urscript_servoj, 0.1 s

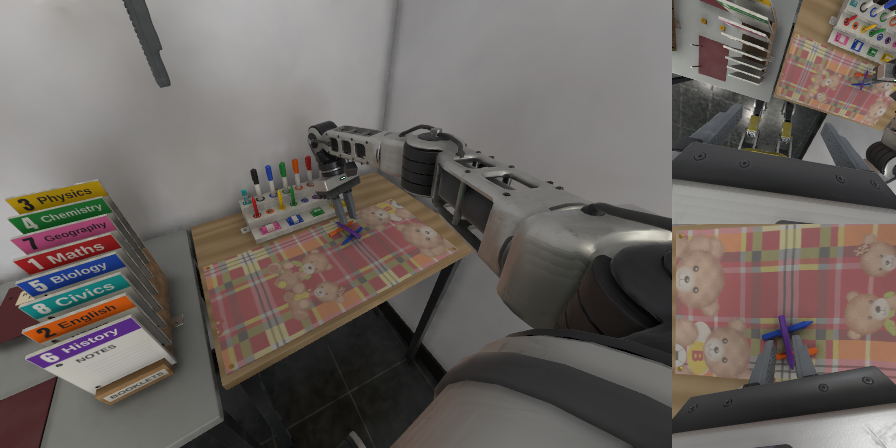R joints 80 33 -88 39 -94 106 -3, 508 -373 54, -40 -6 -91, -15 99 0, 24. L joints 131 1 -96 55 -53 109 -122, 433 -11 420, 0 0 -100, 0 -100 0, 110. Torso joints 339. Base. Head -36 40. Camera 109 -50 460, 62 -45 -64, -58 -81 0
servoj([1.4000, 0.5803, -1.5318, 0.6795, -1.6415, 1.8438, -0.0532]) # right
rq_move(200) # right
servoj([2.2859, 0.0197, -1.6794, 0.9608, -0.9169, 1.8952, -2.1300]) # left
rq_move(0) # left
set_torso([0.339])
set_base([0.000, 0.000, 0.0000])
set_head([-0.6214, 0.6981])

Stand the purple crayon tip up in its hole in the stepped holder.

servoj([1.3795, 0.5661, -1.5338, 0.6558, -1.6442, 1.8202, -0.0618]) # right
servoj([2.2855, 0.0190, -1.6796, 0.9593, -0.9171, 1.8956, -2.1308]) # left
set_head([-0.6221, 0.6963])
